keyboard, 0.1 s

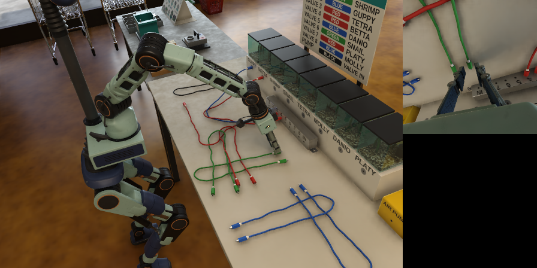R 195 880 970, 33 94 8, -24 0 97, 30. Base. Camera 929, -7 63 77, 99 10 0

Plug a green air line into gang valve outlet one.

> a1 f4 s1 e1
